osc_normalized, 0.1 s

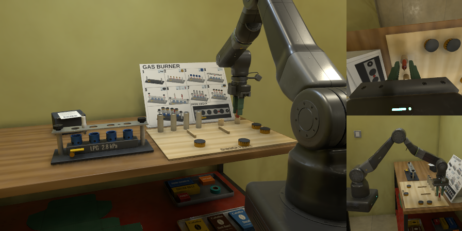R 689 -8 63, 0 0 -100, -97 -24 0, 26. Base. Camera -409 337 325, 97 -6 -24, -6 -100 -1

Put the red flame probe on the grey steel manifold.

[0.001, -0.003, -0.001, 0.000, 0.000, 0.000, 1.00, 0.000, 0.000, 0.000]
